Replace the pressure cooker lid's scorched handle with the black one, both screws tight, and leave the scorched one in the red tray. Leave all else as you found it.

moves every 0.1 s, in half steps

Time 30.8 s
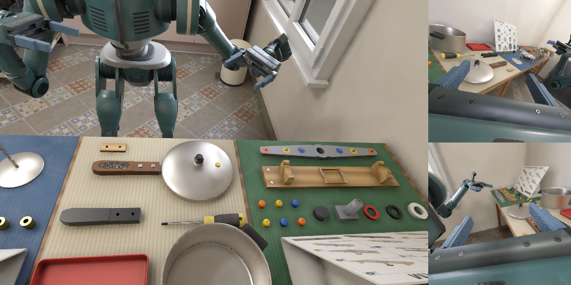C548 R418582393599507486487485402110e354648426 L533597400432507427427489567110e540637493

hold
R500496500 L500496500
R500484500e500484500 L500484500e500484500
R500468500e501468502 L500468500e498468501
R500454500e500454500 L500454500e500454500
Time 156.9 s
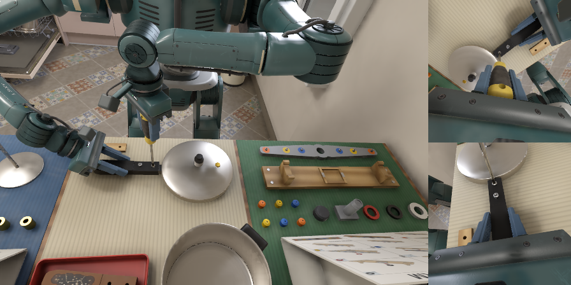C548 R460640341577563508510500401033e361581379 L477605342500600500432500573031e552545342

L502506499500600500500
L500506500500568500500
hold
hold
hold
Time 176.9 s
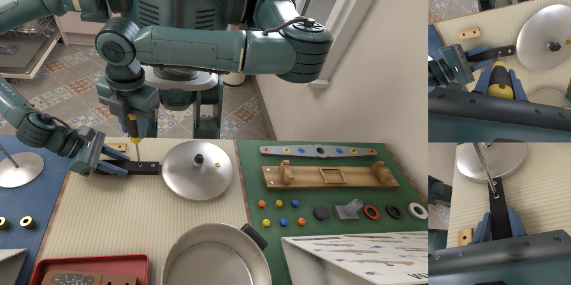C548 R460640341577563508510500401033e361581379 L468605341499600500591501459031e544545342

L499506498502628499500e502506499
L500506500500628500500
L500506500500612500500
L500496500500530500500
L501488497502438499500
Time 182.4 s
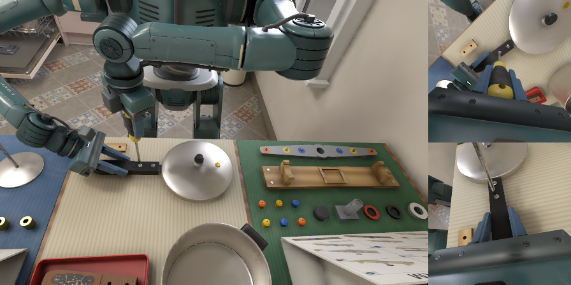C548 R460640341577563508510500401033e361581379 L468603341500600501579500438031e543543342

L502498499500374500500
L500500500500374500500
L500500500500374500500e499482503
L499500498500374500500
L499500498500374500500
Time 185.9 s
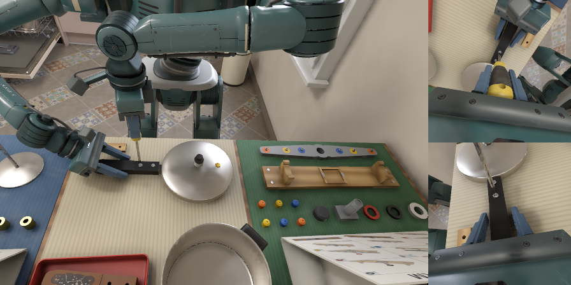C548 R460641341577563508510500401046e361581380 L469601341498600500471499596031e543534344

R500492500 L546462506494518527500e600488515
R491462500 L568470505490524546500
R481430497499500498500 L578476508490520561500
R486416497500500491500 L573486507489514570500
R498416501502500484500 L559492505490510572500
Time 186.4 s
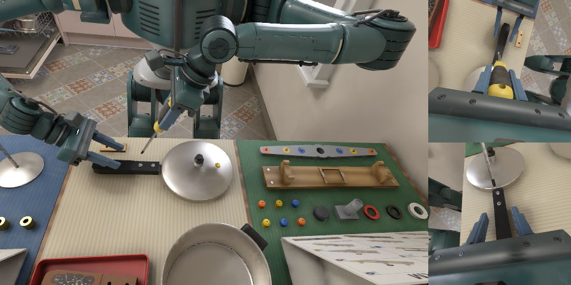C548 R458627341580560508510499400046e358575382 L486595343450587494488499599031e583541354

R513422501504500474500 L542502501490506568500
R527424501503500468500 L529508501492502562500
R535426500504500463500 L522512499495502559500
R538426501505500461500 L517514499495502553500
R538428501504500459500 L512510497495500533500
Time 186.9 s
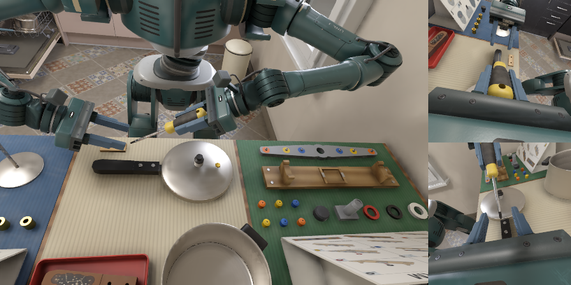C548 R464609341593537509510500400046e357574384 L493597343415553492490499600031e607563378

R534432503503500462500 Le507512516
R522456499502500475500
L500500500500500500500
hold
R501500502
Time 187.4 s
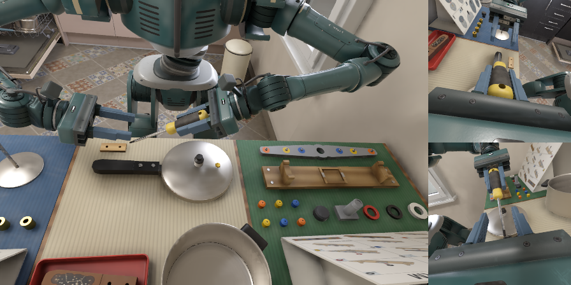C548 R469600341598519509510500400046e358577383 L493597343413548491490500599031e608565381

hold
hold
hold
R501502502
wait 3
R523506503500500500476e509508485
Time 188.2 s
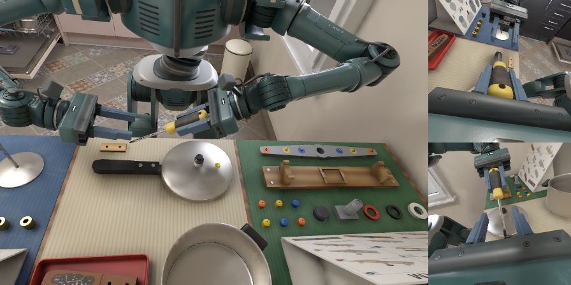C548 R469600341598519509509500400046e358577384 L493597343413548491490500600031e608565381

R547510503
R561512504
R559512505
R548508505
R535506504
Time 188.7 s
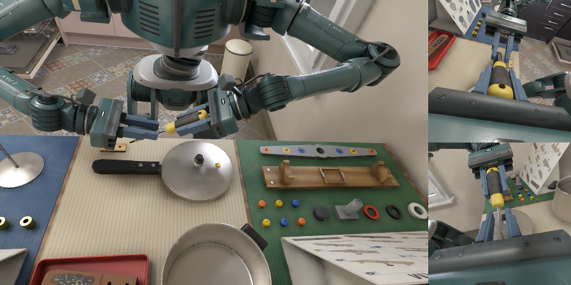C548 R483602342598519510510500400022e364584376 L493597343413548491490500600031e608565381

R519504503
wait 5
R499500498
hold
R499500498
hold
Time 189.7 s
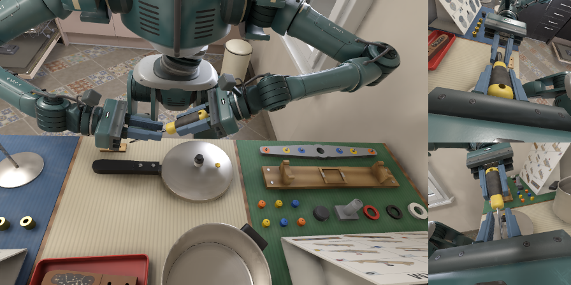C548 R485603342598519509510500400022e366585374 L493597343413548491490500600031e608565381

hold
R500500500500500500478
hold
hold
hold
hold
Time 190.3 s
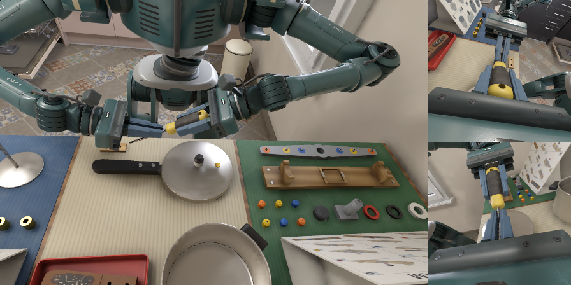C548 R485603343598519510510500400005e366585374 L493597342413548491490500599031e608565381

hold
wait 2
L499500503500500500529
hold
L500500500
hold
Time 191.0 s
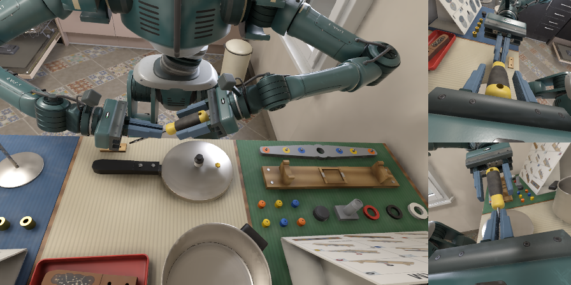C548 R485603342598519509510500400005e366585374 L493597343413548491490500599059e608565381

hold
hold
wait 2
L520488502
L555468506
L583454510
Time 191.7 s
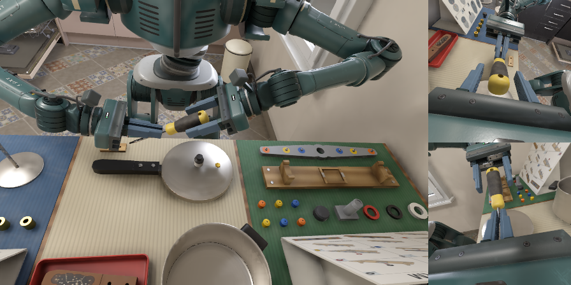C548 R485603342598519509510500400005e366585374 L501593343413548491490500599060e611564386

L590452511
R511510484500500504500 L589452509
R532528458499500512500 L589450509
R548540435498500516500 L570460506
R554544428500502520500 L536480502
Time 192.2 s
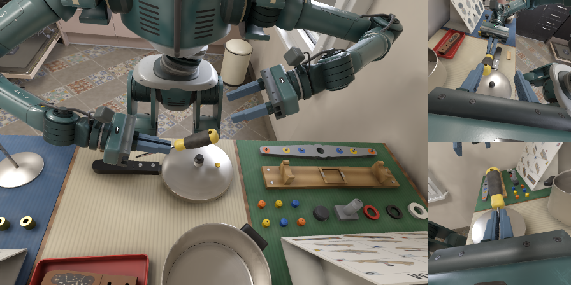C548 R492609333596528510510500400005e372587366 L521582345413548491489500599060e618557407

R553544427498502520500
R551544427498502520500 L500500500
R552544429498502520500e570492436 L500500500
R552544429498502520500e572488440
R547544433497502519500
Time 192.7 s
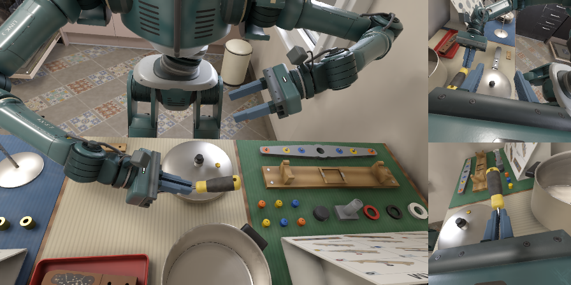C548 R505621314589545508509500400005e390587349 L522582345413548491490500599060e618557407

R540548441497500519500
R529552457497500519500
R518558472497502519500
R508558488498502516500
R500556496497500514500
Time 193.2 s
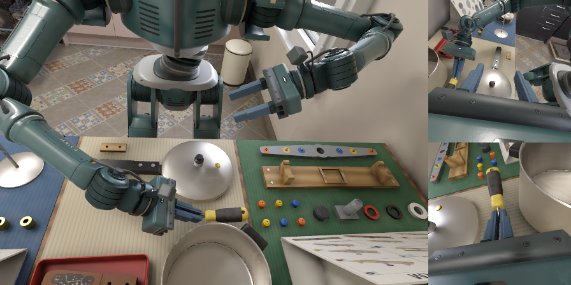C548 R511633306581558507509500400005e404587342 L522582345413548491490500599060e618557407

R498548501499500512500
R498536501
R500520500
hold
hold
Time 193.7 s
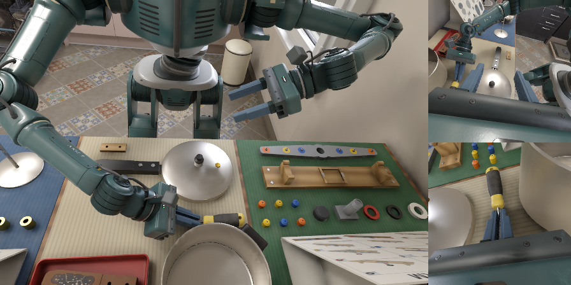C548 R511641306579561507509499400005e406589342 L521582345413548491490500599060e618557407

hold
R500504500501500502525
hold
hold
R500498500
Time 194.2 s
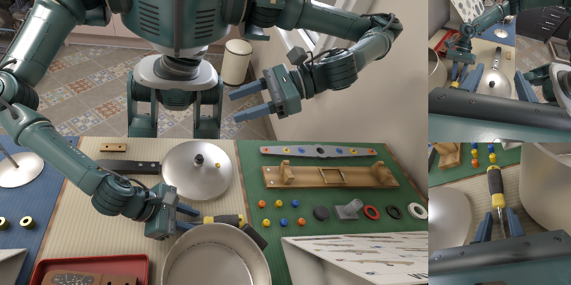C548 R511641306578562507509500400029e406589342 L522582345413548491490500599060e618557407

hold
hold
R496488500
R488466499
R483448501
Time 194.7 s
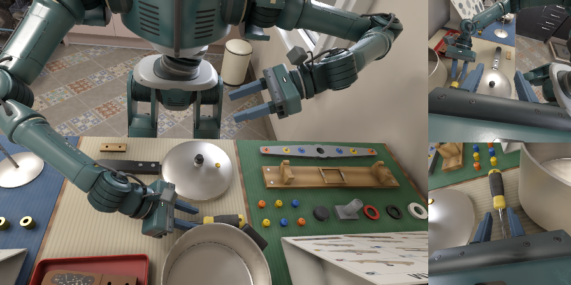C548 R510638306578562507509500400030e405587342 L522582345413548491490500599060e618557407

R482442504
R476442510
R472438521
R466434532
R461434541
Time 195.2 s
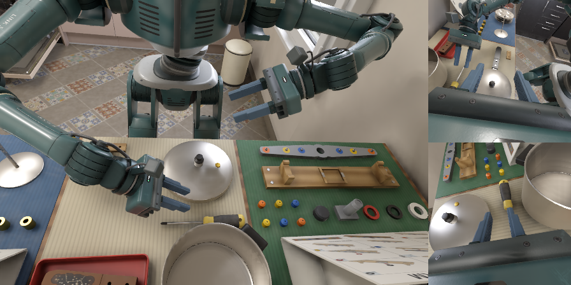C548 R503622310578562507509500400030e394578342 L522582345413548491490500599060e618557407

R457434547e439458520
R458432549e443454520
R467448539
R484474518
R497494503
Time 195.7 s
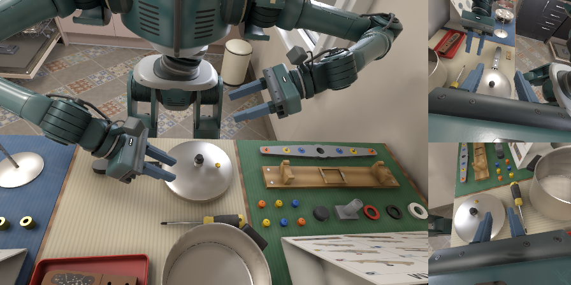C548 R494609320578562507508500400030e382569347 L521582345413548491490500599060e618557407

hold
hold
hold
hold
hold
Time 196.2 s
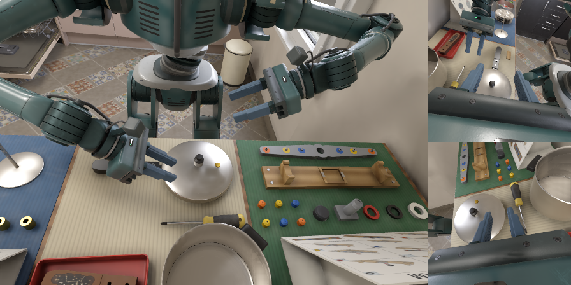C548 R494609320578562507509500400030e382570347 L522582345413548491490500599060e618557407

hold
hold
hold
hold
hold
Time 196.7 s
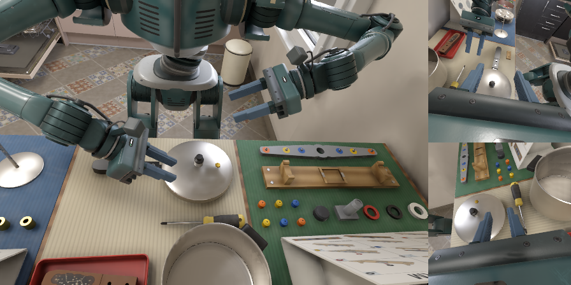C548 R494609320578562507509500400030e382570347 L522582345413548491490500599060e618557407

done
